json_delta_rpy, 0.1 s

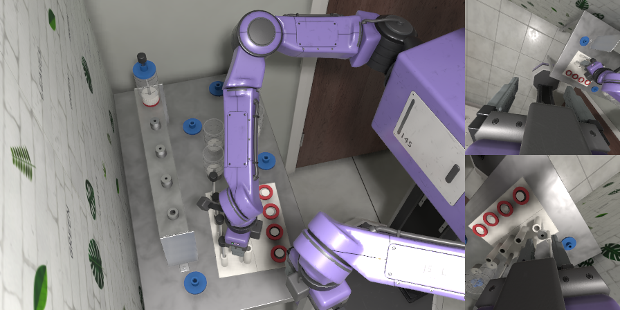R 494 -100 883, 0 0 -100, 65 76 0, 36. L 493 143 1184, 0 0 -100, 0 -100 0, 94. Base. Camera 719 317 2020, -24 -48 -85, -90 44 0

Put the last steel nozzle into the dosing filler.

{"right": {"position": {"x": 0.2, "y": -0.6, "z": -7.7}}}
